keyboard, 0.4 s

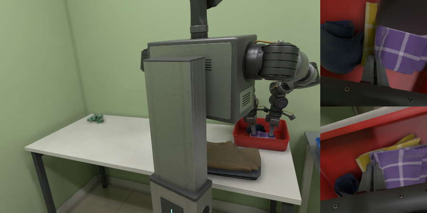R 607 592 1195, -6 99 13, -42 9 -90, 3. L 522 593 1235, 18 98 1, -42 9 -90, 3. Base. Camera 636, -2 30 95, 100 8 0

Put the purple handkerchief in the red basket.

R> r1 z21 L> z21
